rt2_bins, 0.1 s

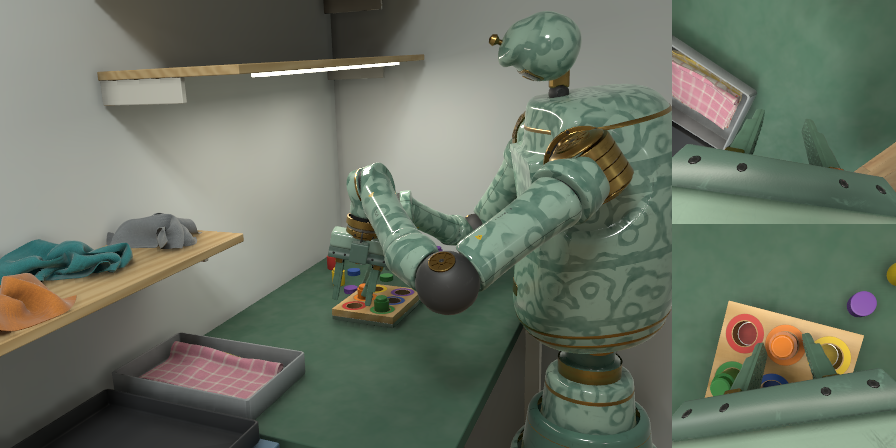R 475 -158 50, 41 5 -91, 12 -99 -1, 48. L 470 164 151, 21 0 -98, -98 0 -21, 51. Base. Camera 331 1336 579, 13 -96 -24, -99 -12 -5

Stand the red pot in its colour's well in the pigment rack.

0 128 127 133 128 128 128 145 128 128 128 128 128 128 138 128 128 128
